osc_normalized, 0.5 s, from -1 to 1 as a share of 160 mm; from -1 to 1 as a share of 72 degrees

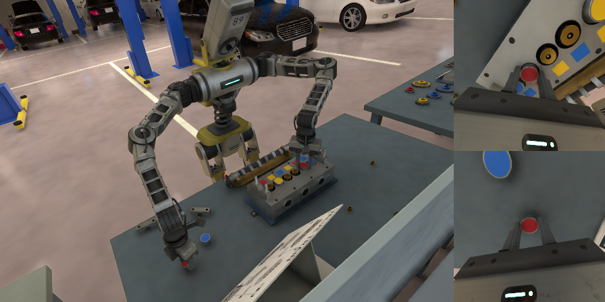R 499 -491 29, 0 0 -100, 96 27 0, 35. L 462 73 101, 0 -1 -100, -87 -50 0, 35. Base. Camera 994 -536 758, -73 38 -57, 54 83 -14

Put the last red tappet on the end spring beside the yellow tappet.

[-0.008, 0.028, 0.300, 0.000, 0.000, 0.000, 0.99, 0.002, 0.000, 0.081, 0.000, 0.000, 0.000, 0.10, 0.000, 0.000, 0.000]
